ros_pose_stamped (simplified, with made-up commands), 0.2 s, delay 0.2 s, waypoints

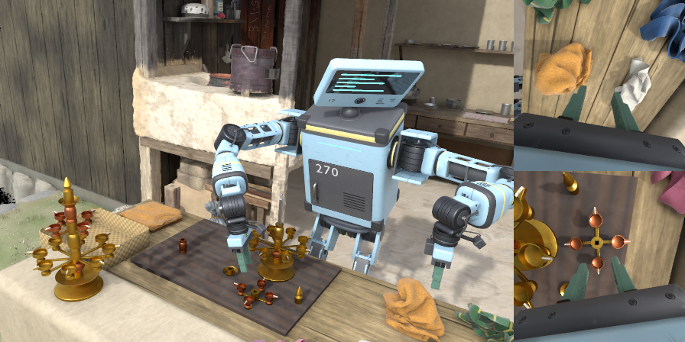R 567 -110 143, -7 21 -97, 95 31 0, 39. L 435 438 237, -1 0 -100, 99 14 -1, 43. Base. Camera 1558 531 900, -80 -50 -34, -54 84 5
right_pose: {position: {x: 0.5671, y: -0.1099, z: 0.1428}, orientation: {x: -0.584, y: -0.804, z: -0.066, w: 0.091}}
right_gripper: {position: 0.0389}
left_pose: {position: {x: 0.4346, y: 0.4375, z: 0.2370}, orientation: {x: -0.656, y: -0.755, z: 0.002, w: 0.003}}
left_gripper: {position: 0.0426}
base: {forward: 0.0000, left: 0.0000, turn_left: 0.000}

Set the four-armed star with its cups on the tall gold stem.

right_pose: {position: {x: 0.5648, y: -0.1082, z: 0.1354}, orientation: {x: -0.599, y: -0.781, z: -0.107, w: 0.142}}
left_pose: {position: {x: 0.4342, y: 0.4370, z: 0.2367}, orientation: {x: -0.658, y: -0.753, z: -0.001, w: 0.000}}
base: {forward: 0.0000, left: -0.0002, turn_left: 0.000}
